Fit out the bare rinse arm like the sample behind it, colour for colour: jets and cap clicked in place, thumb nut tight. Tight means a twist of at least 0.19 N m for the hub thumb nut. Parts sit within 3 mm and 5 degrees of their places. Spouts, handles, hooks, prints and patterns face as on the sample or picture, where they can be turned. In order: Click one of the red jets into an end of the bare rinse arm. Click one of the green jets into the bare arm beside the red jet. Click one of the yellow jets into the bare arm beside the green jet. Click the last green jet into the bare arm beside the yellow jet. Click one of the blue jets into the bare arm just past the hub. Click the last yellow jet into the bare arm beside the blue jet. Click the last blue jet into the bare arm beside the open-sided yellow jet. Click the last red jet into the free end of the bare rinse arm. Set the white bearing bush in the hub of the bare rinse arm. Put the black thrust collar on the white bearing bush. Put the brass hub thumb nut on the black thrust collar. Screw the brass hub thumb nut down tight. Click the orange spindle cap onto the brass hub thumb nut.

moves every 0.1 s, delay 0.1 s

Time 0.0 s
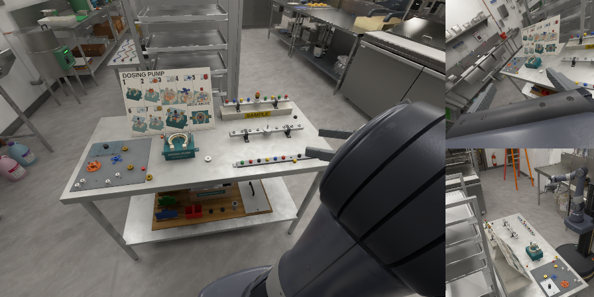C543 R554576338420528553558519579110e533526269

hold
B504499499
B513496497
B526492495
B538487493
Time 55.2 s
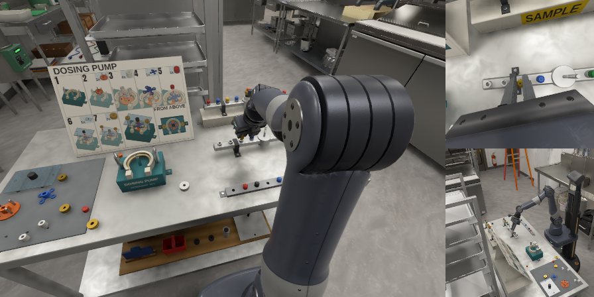C543 R518618394481589543592500540014e531530293

R501506499
R501506500
R500507500
R500510499
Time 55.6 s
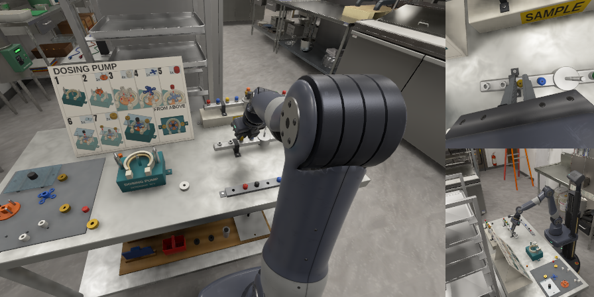C543 R517620395481588543592500540014e531530294

R500512499
R500513499
R500510499
R500506499
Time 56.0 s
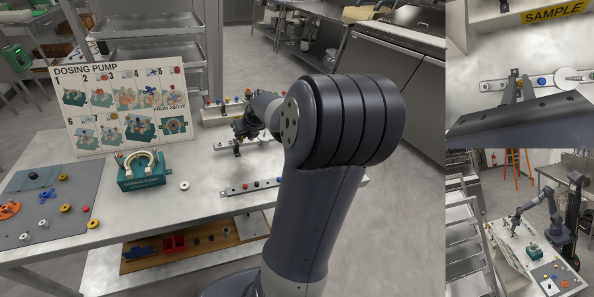C543 R517621395481588545592499539014e531530295

R500502499
R500500499
R500499499
R501499499499500500500
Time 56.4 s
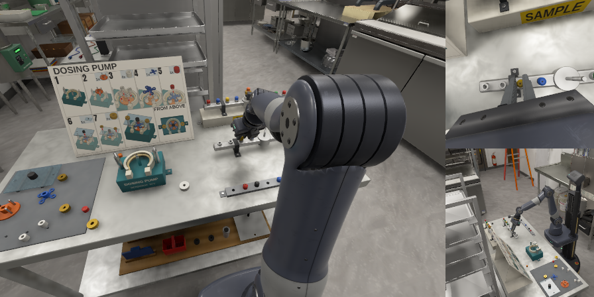C543 R517621395482588543592500539014e531530294

hold
hold
R500499499500500500514
R500498499
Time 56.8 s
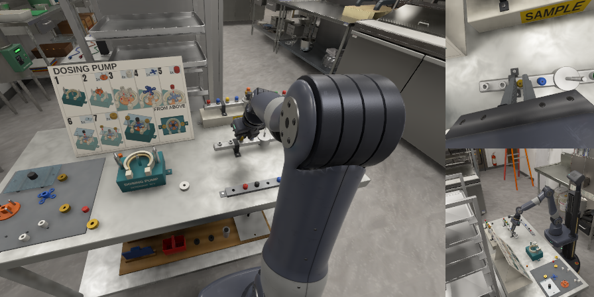C543 R517621395482588543592500539014e531530294

hold
hold
R503496496
R506489490500501500500
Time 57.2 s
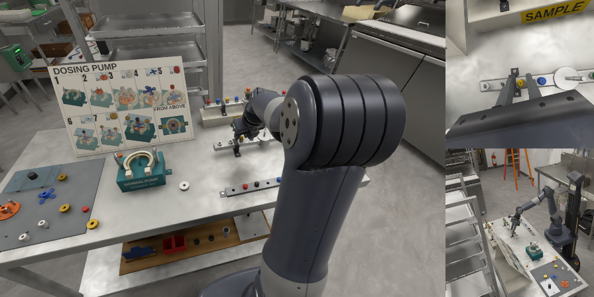C543 R517620394482589543592500540028e531530294

R513485479500502500500
R521488467500504500500
R527495460500506500500
R530503458500507500500
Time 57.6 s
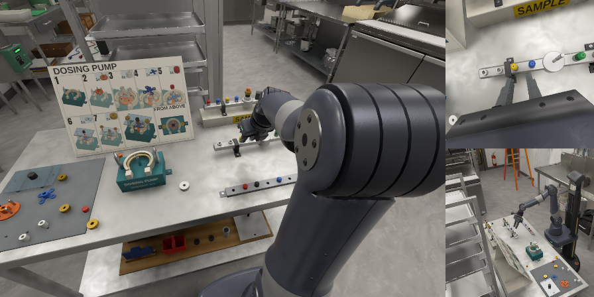C543 R525615384484588544594500535028e532527284

R531508458499508500500
R532511457499509500500
R530511459500509500500
R528512461500510500500
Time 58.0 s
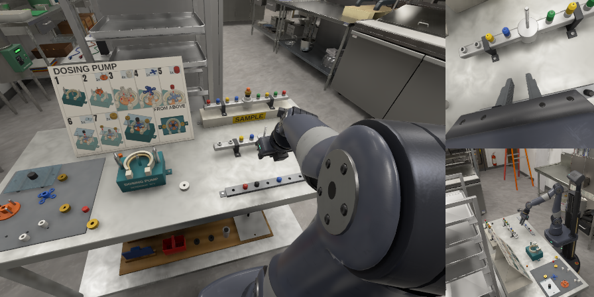C543 R538619365489588545597500523028e531526268

R524510468500509499500
R517507478499506499500
R510505487499504500500
R505503494
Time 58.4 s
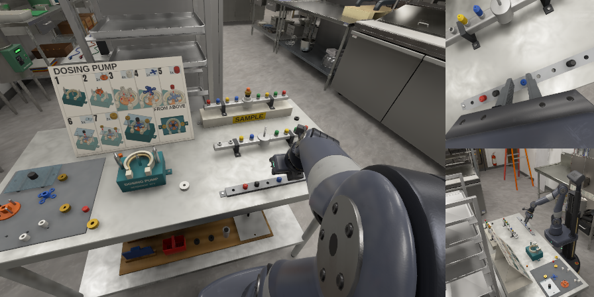C543 R547622353494588546599500512028e528527258

hold
R501500500
hold
hold
R500508502
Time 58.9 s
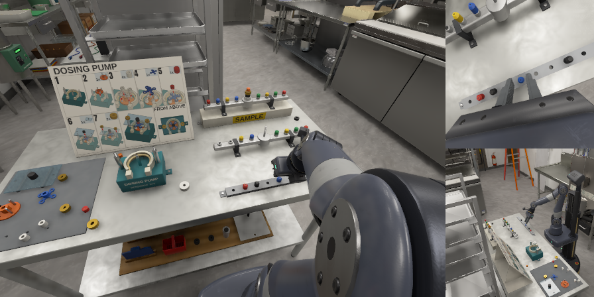C543 R548623352495588546599500511028e527527257

R499515504
R499517504
R500515502
R501509501
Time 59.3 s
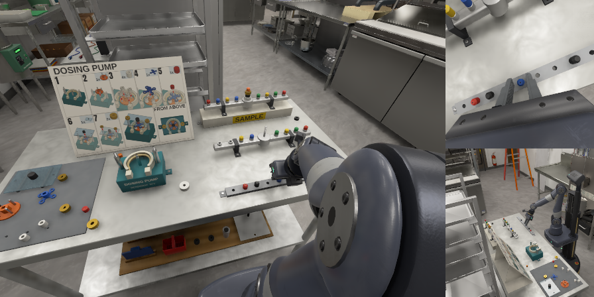C543 R548629353495589546599500511028e529526261

hold
hold
R500500499501501500472
hold
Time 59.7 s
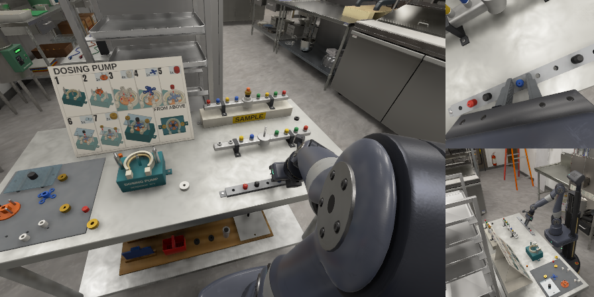C543 R548630353495588546599500511027e530526263

R500499500500500500500
R500499501
hold
hold
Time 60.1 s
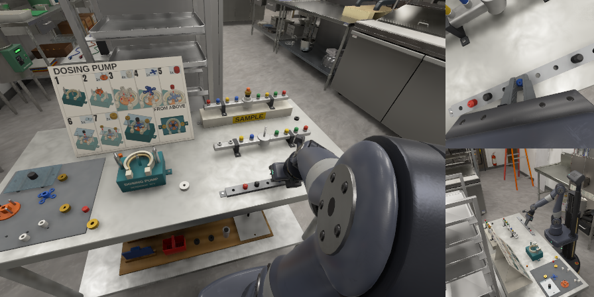C543 R548630353495588547599500511014e529526263

R500489500
R500477500
R496467503500498500500
R490463508500496500500
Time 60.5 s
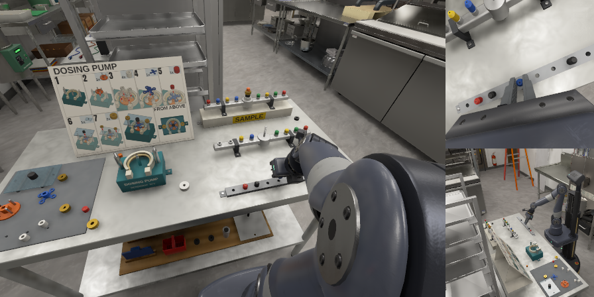C543 R547624353495588547599500511014e528526259

R479471517500492500500
R469484526500489500500
R463494531500487500500
R459498533500487500500
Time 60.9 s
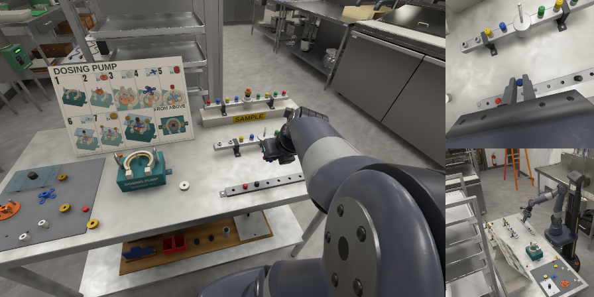C543 R537613362490588545597499524014e529527258

R459501534500488501500
R460502535500489501500
R464504535501490501500
R468506533501492501500
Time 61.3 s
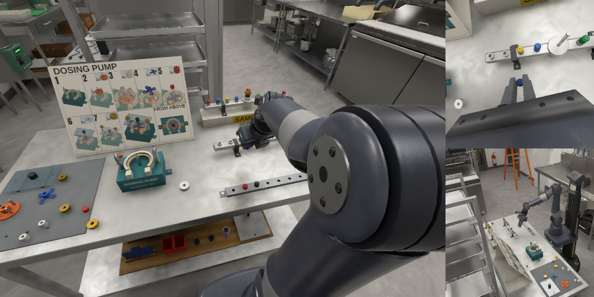C543 R519614377482589542591499541014e531526273

R477506525500495501500
R486505516500497500500
R494502508
R498501503
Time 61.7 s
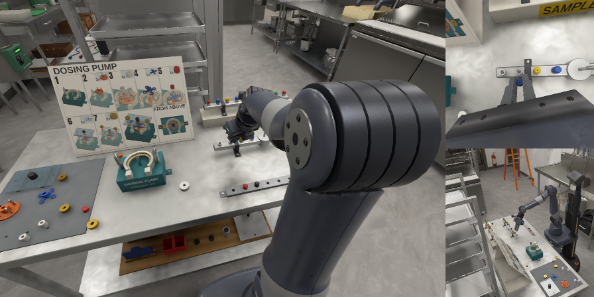C543 R510616386479589541588500547014e530528286

R500500501501500501500
hold
hold
hold
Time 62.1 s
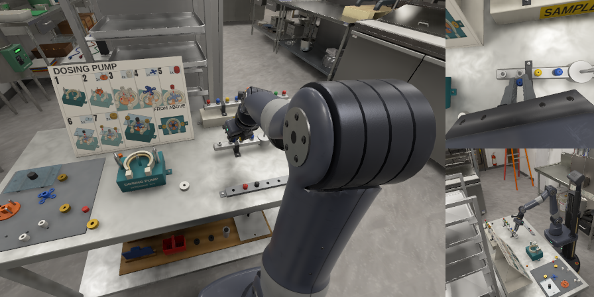C543 R510616387478588542588500547014e530528287

hold
R498500505
R495501511
R495504511
R496506508
R498506504500500500500
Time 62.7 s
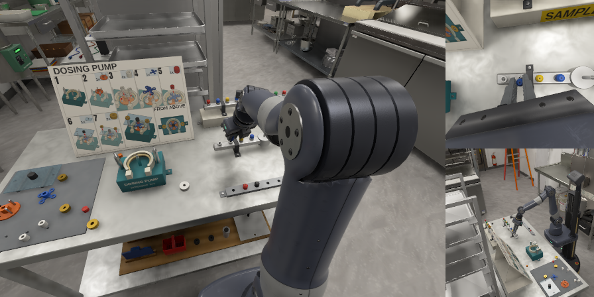C543 R508617390478588541588500547014e529529290

R499505501
R500505499
R501506499
R501507500
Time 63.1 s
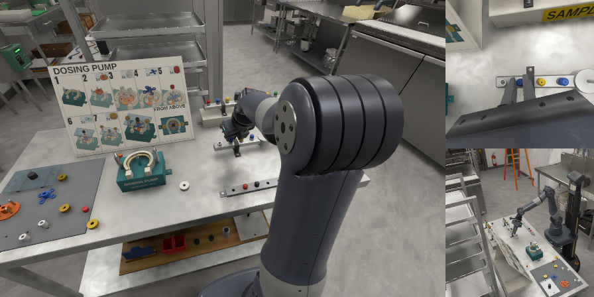C543 R507620392478588541588500547014e529530293

R501508500
R501511499
R501511500
R501508500
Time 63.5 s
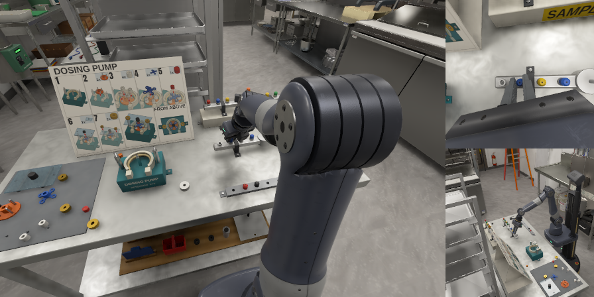C543 R507621392478588543588500547015e529530293

R501505499
R501502499498500499500
R501499499
hold
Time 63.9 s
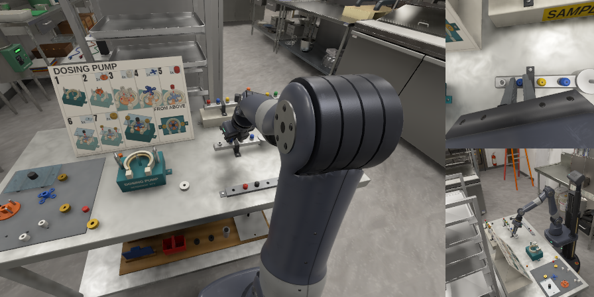C543 R507621392478588542588500547014e529530293

R501498500
hold
hold
R501498500500500500513
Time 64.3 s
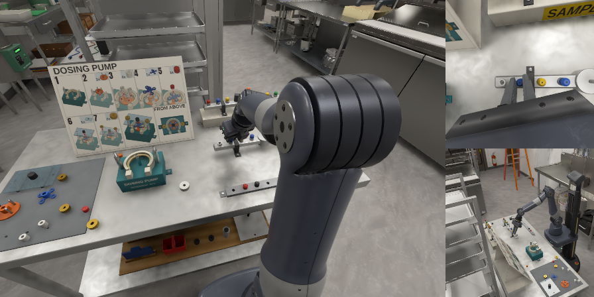C543 R507621392478589541588500547014e529530293

hold
R501499499
hold
R501496496
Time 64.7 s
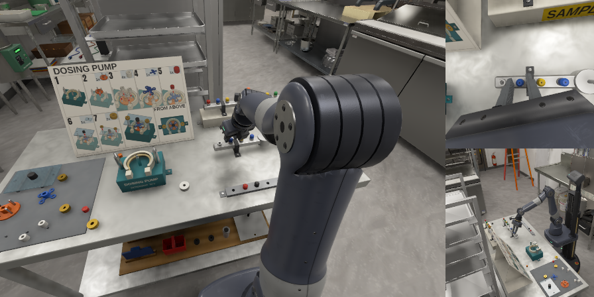C543 R507620392478589541588500547027e529530293

R504489490
R508486479500501500500
R510488465
R511495456
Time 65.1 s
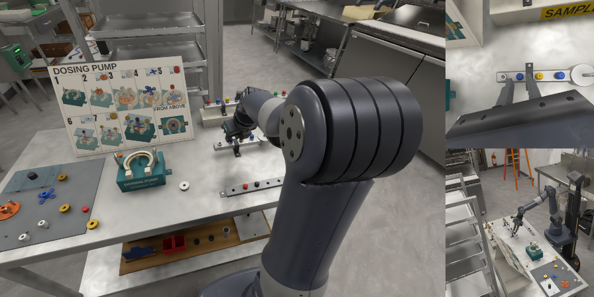C543 R509617387479589541588500547027e529528287

R511502452
R511508451
R510511452499501500500
R510512454
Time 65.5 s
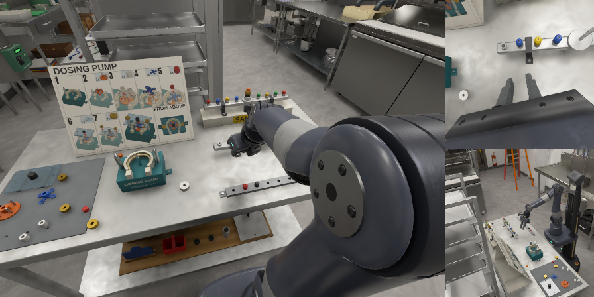C543 R514617367479588541589500546027e531526268

R510512456
R508510465
R506506477
R504503487
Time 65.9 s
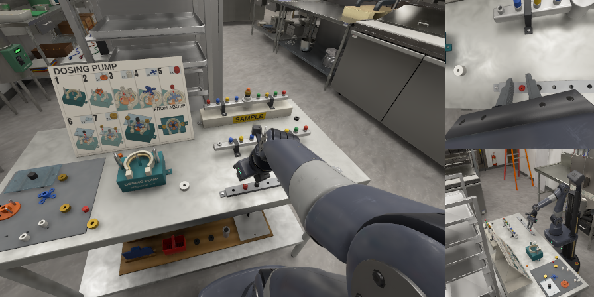C543 R518622348479589541589500546027e531528251

R502502494499501499500
R501501498
R500501500500500500500
R500500500
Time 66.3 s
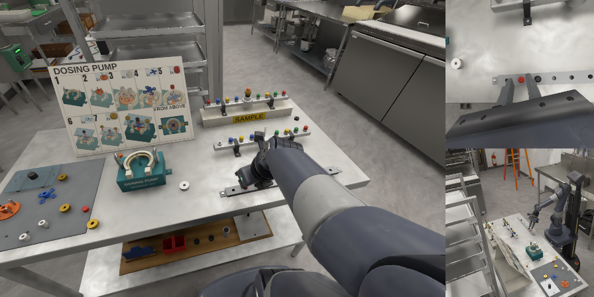C543 R519623345480589541589500545027e531528248

hold
hold
R499508502
R499515504
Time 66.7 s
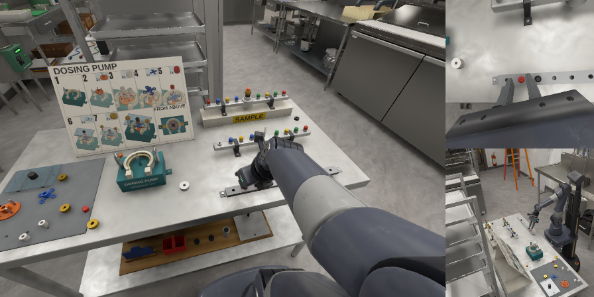C543 R519623345480589541589500545027e531528248

R499517504
R499515502
R500509501
hold
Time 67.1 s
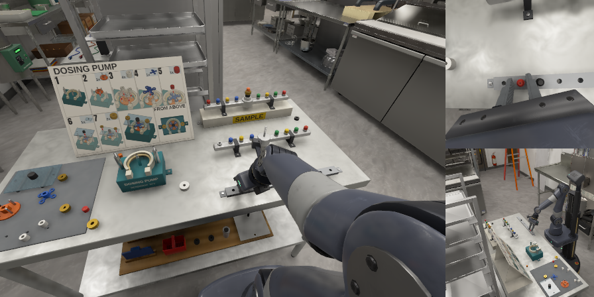C543 R518630346480589541589500545027e531527254

hold
R500499500500500501472
hold
R500500500500500500500
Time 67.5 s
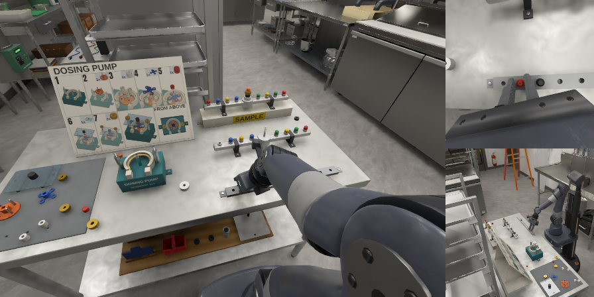C543 R518630346479589541589500545017e531527255

hold
hold
hold
R501488500
R500475501
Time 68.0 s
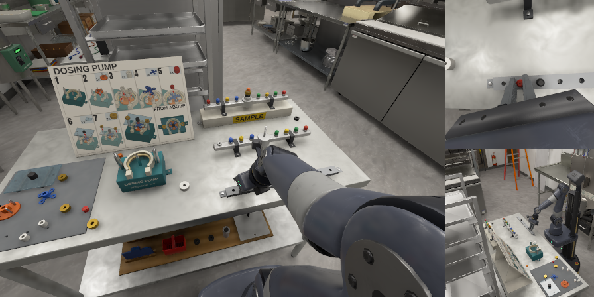C543 R518630346479589541589500545014e531527255

R498466506500499500500
R494463514500498500500
R488472528500497500500
R483486541500497500500
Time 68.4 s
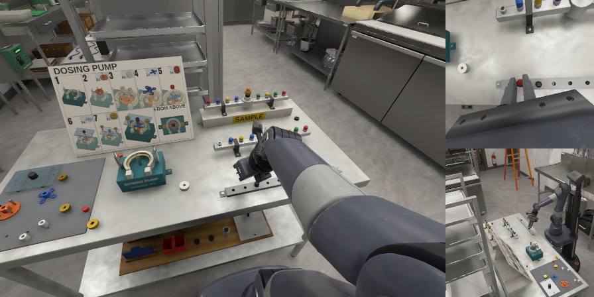C543 R517617349479589541589500546014e532528249

R479496548500496500500
R478500550500496500500
R478504548500497501500
R478506545501497501500
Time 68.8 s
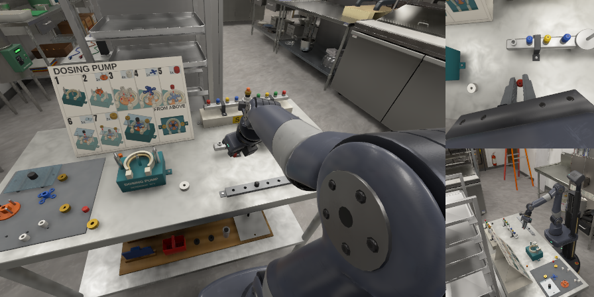C543 R508613368477589539586500551014e531526269

R483506534501497501500
R489505522
R494502511501499500500
R498501504
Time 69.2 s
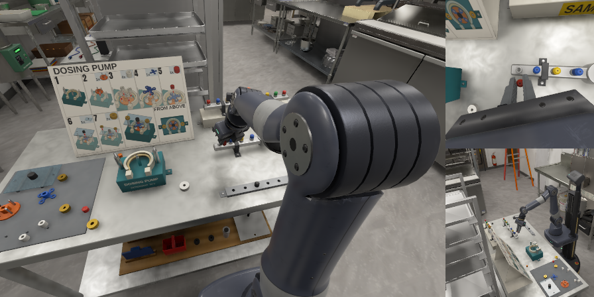C543 R500616384475589538584501554014e528528286

R500500501
hold
hold
hold
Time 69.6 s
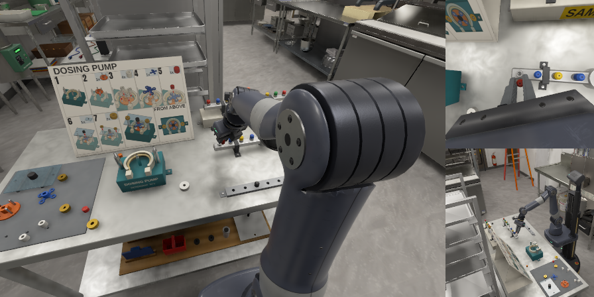C543 R500616385475589538584500555014e528528287

hold
hold
R501499499
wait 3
R497501505
R494502510
R493504511
